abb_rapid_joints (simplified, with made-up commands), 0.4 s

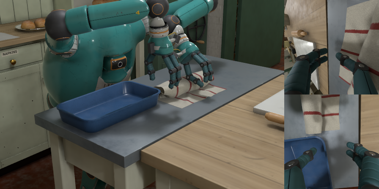R joints 138 68 -85 83 114 -94 50, 573 -190 106, 1 10 -99, 100 -6 0, 77, tips 0 -48 145, 12 47 147, -12 47 147. L joints 139 45 -91 103 -115 77 -88, 609 -18 66, 68 -4 -73, -73 4 -68, 20, tips 0 19 145, 12 -18 146, -12 -17 146. Torso joints 321. Base. Camera 1376 -1103 521, -65 67 -36, 72 70 -2
T_ROB_R: MoveAbsJ [137.6,68.3,-85.5,83.4,113.7,-93.9,49.5], v10, fine, tool0;
T_ROB_R: g_MoveTo 77.4;
T_ROB_R: Set_thumb [0.0,-47.9,145.3];
T_ROB_R: Set_index [11.5,46.7,146.9];
T_ROB_R: Set_middle [-11.5,46.5,146.9];
T_ROB_L: MoveAbsJ [139.4,44.7,-90.5,103.5,-114.5,76.8,-88.0], v10, fine, tool0;
T_ROB_L: g_MoveTo 19.9;
T_ROB_L: Set_thumb [0.0,19.3,145.4];
T_ROB_L: Set_index [11.5,-17.8,146.2];
T_ROB_L: Set_middle [-11.5,-17.5,146.2];
Set_torso [321.1];
Set_base [0.0,0.0,0.0];

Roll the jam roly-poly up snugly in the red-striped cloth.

T_ROB_R: g_MoveTo 78.0;
T_ROB_R: Set_thumb [0.0,-48.1,145.3];
T_ROB_R: Set_index [11.5,47.1,146.9];
T_ROB_R: Set_middle [-11.5,46.9,146.9];
T_ROB_L: MoveAbsJ [140.0,44.6,-90.1,100.8,-114.2,76.4,-90.8], v50, fine, tool0;
T_ROB_L: g_MoveTo 23.0;
T_ROB_L: Set_thumb [0.0,21.9,145.7];
T_ROB_L: Set_index [11.5,-18.1,146.3];
T_ROB_L: Set_middle [-11.5,-17.8,146.3];
Set_base [0.0,0.2,0.0];
